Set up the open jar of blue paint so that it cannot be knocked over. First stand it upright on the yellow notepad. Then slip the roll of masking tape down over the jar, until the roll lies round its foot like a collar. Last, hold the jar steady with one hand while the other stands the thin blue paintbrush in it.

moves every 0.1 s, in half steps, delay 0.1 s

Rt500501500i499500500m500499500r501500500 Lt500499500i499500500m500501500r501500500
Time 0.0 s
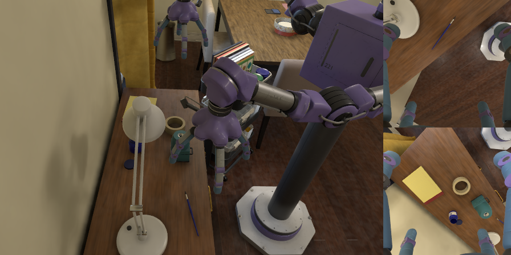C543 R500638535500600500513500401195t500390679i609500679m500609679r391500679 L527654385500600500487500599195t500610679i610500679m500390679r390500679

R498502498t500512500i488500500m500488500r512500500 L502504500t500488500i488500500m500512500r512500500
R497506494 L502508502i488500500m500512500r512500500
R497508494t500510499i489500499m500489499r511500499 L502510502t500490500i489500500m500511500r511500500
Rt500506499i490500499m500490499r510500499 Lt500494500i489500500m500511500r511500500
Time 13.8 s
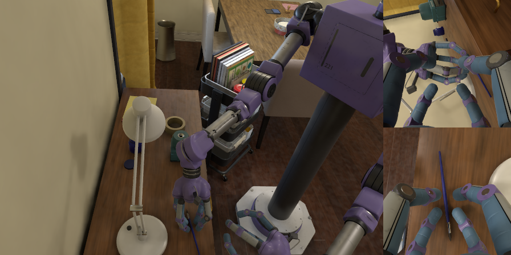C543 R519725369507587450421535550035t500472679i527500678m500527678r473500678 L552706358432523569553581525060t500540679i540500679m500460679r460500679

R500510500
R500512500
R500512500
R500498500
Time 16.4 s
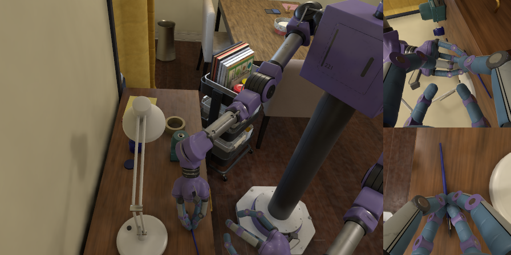C543 R518727372507587450421535550001t500489681i513499681m501510681r489499681 L552706358432523569553581525060t500540679i540500679m500460679r460500679

Rr507502496
Rm499504501r503501498
Rm499502500r505501497
Rt500508496i491501496
Rr507500496
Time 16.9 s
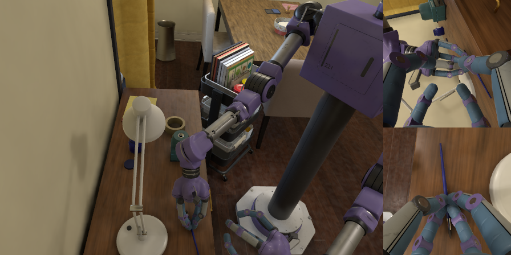C543 R519727371507586450421535550001t500491680i513500681m501511680r488500680 L552706358432523569553581525060t500540679i540500679m500460679r460500679

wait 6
R500496502
R500484502
R493474507498498500500m500499500
R485470517492496501500
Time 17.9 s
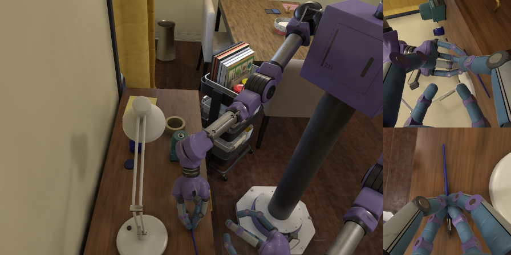C543 R518727372507587451421535550002t500491680i512501681m500513681r488501680 L552706358432523569553581525060t500540679i540500679m500460679r460500679

R470482544488488501500
R461490563484480501500
R456492575484472501500
R464490575488466501500m500498499
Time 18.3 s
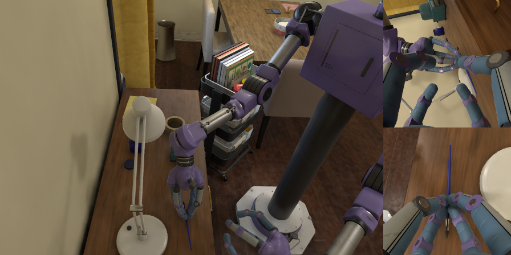C543 R513721380511583445417538541002t500491680i512501681m500513681r488502680 L552706358432523569553581525060t500540679i540500679m500460679r460500679

R474486568490464501500
R483486559492462499500 L496502506
R494484548492464499500r507498496 L469510532
R503482540488464499500 L441518557
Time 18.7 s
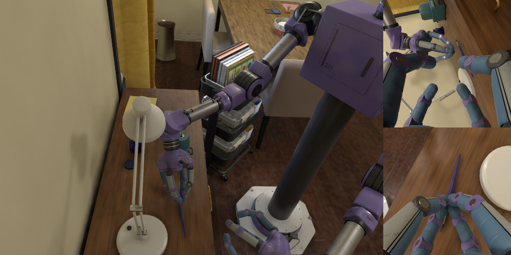C543 R508719394524578443409539515003t500492680i512502681m500514682r489502679 L552706359432523569553581525060t500540679i540500679m500460679r460500679

R513486531486466499500 L434520567
R516488523484470501500 L445520556
R513492511488482501500r508498496 L469512532
L489504511
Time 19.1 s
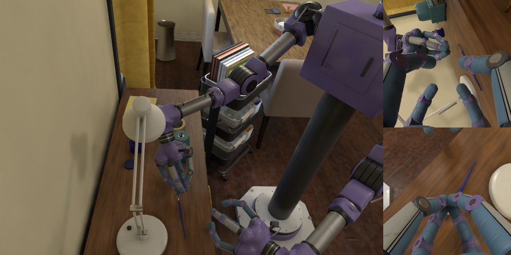C543 R510715401538573442408539489003t500492680i512502681m500514682r489502679 L540710371432523570553581525060t500540679i540500679m500460679r460500679

R502502500500498500500
Rr507498496
R500500500
R499502492502508498500t500486500i508498498m500505497r492498499 L500498498506498495500
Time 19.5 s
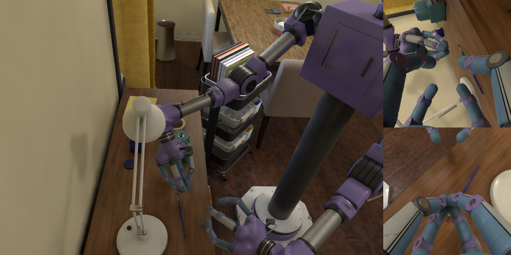C543 R511715401539572442409538485003t500492680i512502681m500514682r489502679 L539710372432523570553581525060t500540679i540500679m500460679r460500679

R498506474504524494500t500481499i516498498m500514497r484498500 L500496498517494485500
R499508462505534492500t500485499i515499499 L500494498526490480500
R497506462505536492500t500491499r489500501 L500494498528490478500
R497506464505538492500 L498494496530490476500
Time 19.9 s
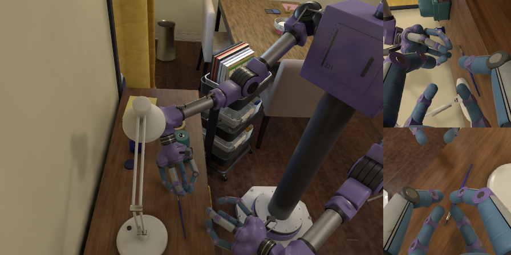C543 R510716397533572439409542500028t500476679i523500678m500523678r477500679 L539709372431522569559573536060t500540679i540500679m500460679r460500679

R497506466505538492500 L498494496530490476500
R499504468505538492500 L498492496528490478500
R499504468505538492500 L498492496528492478500
R500504476502530494500 L498494498523494484500
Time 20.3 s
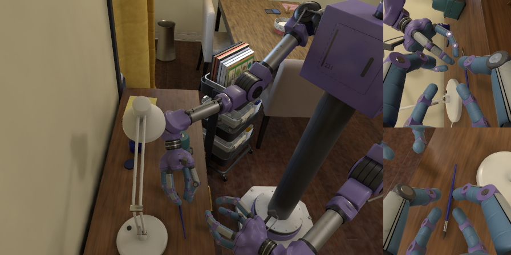C543 R509717389520573434415547525036t500472679i527500679m500528679r472500679 L538708371430519568566552554060t500540679i540500679m500460679r460500679

R501502488
L500498500502498498500
hold
L500500500500500500500
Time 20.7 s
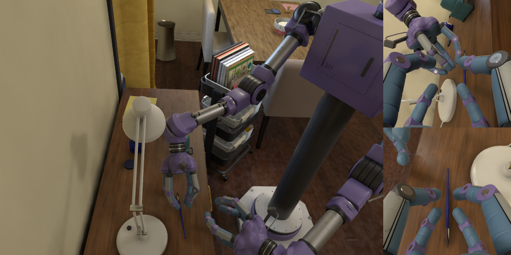C543 R509718386514573433421549537036t500472679i527500679m500528679r472500679 L538707371429517568568541561060t500540679i540500679m500460679r460500679

hold
L500500500
hold
R500506500
R500510500
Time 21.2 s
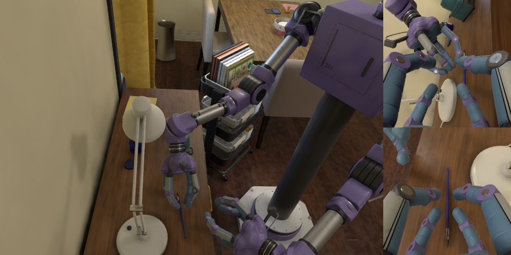C543 R509718386514573433421548537036t500472679i527500679m500528679r472500679 L538707371429517568568541561060t500540679i540500679m500460679r460500679

R500512500
R498510500
R498510500
R498510500
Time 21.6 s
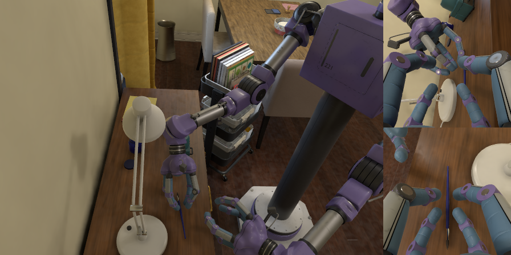C543 R509720386514573433421548537036t500472679i527500679m500528679r472500679 L538707371429517568568541561060t500540679i540500679m500460679r460500679

R500512500
R500510502
R500510500
R500510500
